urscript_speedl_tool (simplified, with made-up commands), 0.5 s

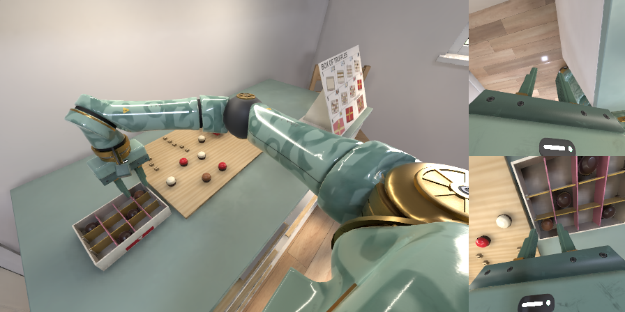R -266 387 310, -1 100 0, -63 0 -78, 38. L -518 351 -19, 0 100 0, 94 -1 34, 38. Base. Head -46 42. Camera 1239, 0 67 75, 100 0 0

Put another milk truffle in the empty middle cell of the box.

right: speedl(in_tool([0.043, -0.161, -0.043, 0.00, 0.00, 0.00]), a=5)
right: rq_move(166)
left: speedl(in_tool([0.000, 0.000, 0.000, 0.00, 0.00, 0.00]), a=5)
left: rq_move(167)
set_base([0.000, 0.000, 0.000])
set_head([0.00, 0.00])
